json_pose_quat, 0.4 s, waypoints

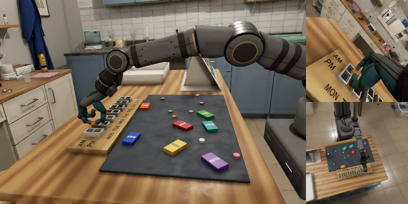R 713 53 47, -1 -1 -100, 100 1 -1, 5, tips 14 25 90, 15 50 92, 6 37 59. Base. Camera 418 627 332, 17 -92 -34, -99 -16 -6
{"arm": {"position": [0.713, 0.053, 0.047], "rotation": [0.001, -0.702, -0.712, 0.007], "gripper": 0.005, "thumb": [0.014, 0.025, 0.090], "index": [0.015, 0.050, 0.092], "middle": [0.006, 0.037, 0.059]}, "base": [0.000, 0.000, 0.000]}

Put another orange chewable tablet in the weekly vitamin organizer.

{"arm": {"position": [0.725, 0.060, 0.040], "rotation": [-0.001, -0.701, -0.713, 0.001], "gripper": 0.002, "thumb": [0.014, 0.027, 0.089], "index": [0.015, 0.047, 0.091], "middle": [0.006, 0.037, 0.058]}}
